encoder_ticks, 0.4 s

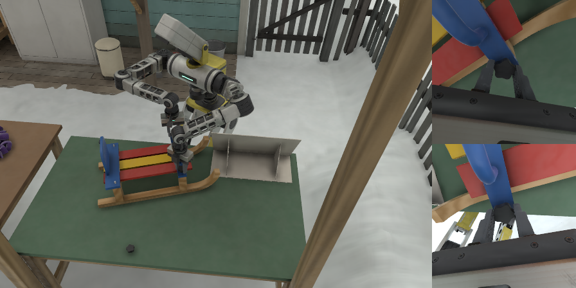R joints 94 2 -91 102 -86 88 52, 319 74 167, 0 0 -100, 74 -67 0, 33. L joints -59 136 47 95 112 -69 43, 476 259 167, 1 0 -100, -7 100 0, 32. Torso joints 329. Base. Camera 1221 980 1318, -59 -42 -69, -60 80 2
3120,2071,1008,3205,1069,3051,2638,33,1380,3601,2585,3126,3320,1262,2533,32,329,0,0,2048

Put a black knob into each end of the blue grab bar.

3127,2072,996,3205,1073,3037,3172,28,1358,3586,2616,3131,3295,1244,1969,28,332,0,0,2048
